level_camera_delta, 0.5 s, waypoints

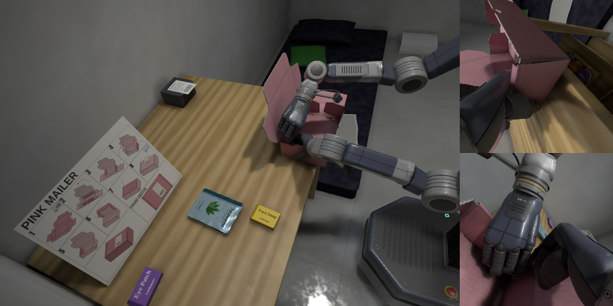R 105 741 672, -40 90 -18, -30 -31 -90, 0, tips 21 44 80, 18 46 124, 6 44 74, -10 40 66, -22 39 60. L 126 812 647, -63 77 14, -38 -15 -91, 4, tips 12 -48 123, 20 -67 123, 4 -66 124, -13 -65 122, -28 -84 110. Base. Camera 1613, -10 76 65, 99 14 0

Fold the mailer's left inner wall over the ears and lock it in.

R500514500500499500500t500500500i500502501m500499500r500500500l500500500 L500507499500501500497t506465478i500514496m501508497r500503499l500500500 B500500500
